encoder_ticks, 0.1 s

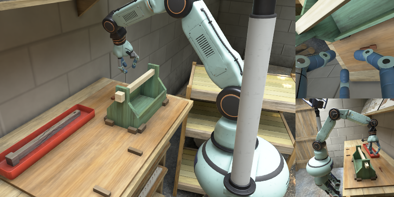R joints 10 29 81 -23 65 -32, 529 -192 216, -6 -37 -93, 84 48 -25, 38, tips 0 -27 146, 23 14 147, -23 13 146. Torso joints 296. Base. Camera -56 798 676, 37 -79 -48, -89 -45 4
2165,2375,2973,1783,2791,1686,38,0,-27,146,23,14,147,-23,13,146,296,0,0,2048

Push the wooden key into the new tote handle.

2110,2441,2930,1681,2813,1649,37,0,-27,146,23,14,147,-23,13,147,296,0,0,2048
